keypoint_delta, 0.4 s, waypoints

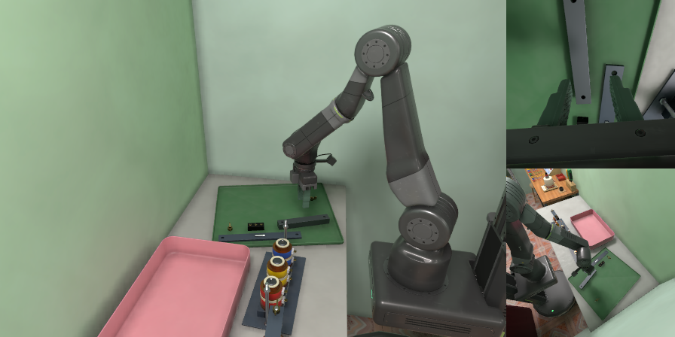R 151 677 1020, 0 100 -1, 20 -1 -98, 41. Base. Camera 795, -1 48 88, 100 3 0

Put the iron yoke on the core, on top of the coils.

R506540518503499501500500501
